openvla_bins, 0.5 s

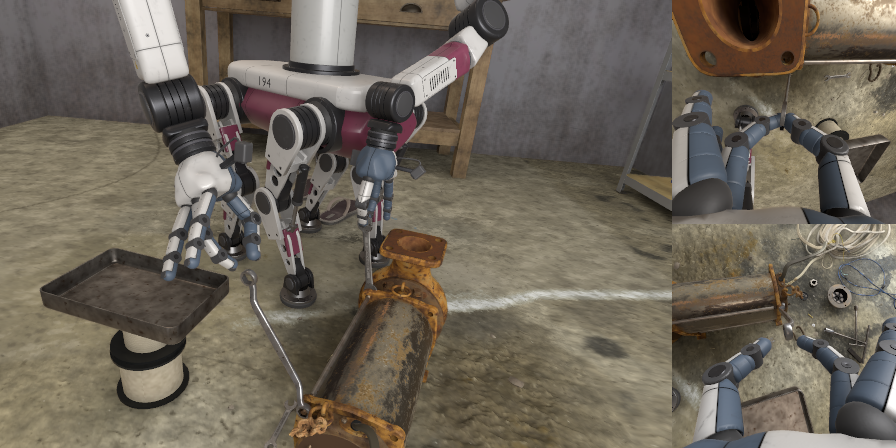R -133 42 597, 42 91 -2, -46 19 -87, 29, tips 0 -24 145, 23 103 129, 0 23 147, -23 103 129. L 59 -11 876, -19 95 26, -39 17 -90, 0, tips 0 6 144, 23 -85 142, 0 -6 145, -23 -83 143. Camera 660, 7 -91 -41

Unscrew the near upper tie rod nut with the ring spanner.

135 148 124 128 128 128 61 128 128 128 128 128 128 128 128 128 128 128 128 128 128 128 128 128 128 0 128 128 128 128 125 126 128 128 128 128 131 129
